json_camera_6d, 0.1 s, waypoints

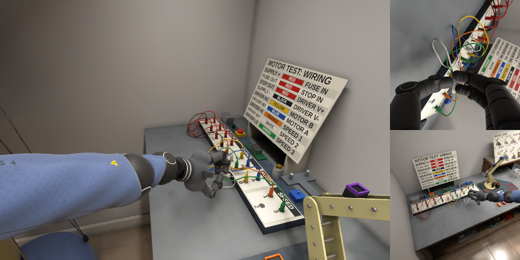R 91 142 665, 65 20 74, 20 -98 10, 0, tips 0 -14 159, 15 4 160, -15 11 161. Base. Camera 538, 0 -88 -47
{"arm": {"position": [0.091, 0.142, 0.665], "rotation": [-0.737, -0.086, 0.670, 0.201, -0.975, 0.095], "gripper": 0.000, "thumb": [0.000, -0.014, 0.159], "index": [0.015, 0.004, 0.160], "middle": [-0.015, 0.011, 0.161]}, "base": [0.000, 0.000, 0.000]}

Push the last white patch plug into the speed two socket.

{"arm": {"position": [0.117, 0.149, 0.645], "rotation": [-0.562, -0.447, 0.696, 0.395, -0.884, -0.250], "gripper": 0.000, "thumb": [0.000, 0.004, 0.147], "index": [0.015, -0.010, 0.151], "middle": [-0.015, -0.003, 0.152]}, "base": [0.000, 0.000, 0.000]}
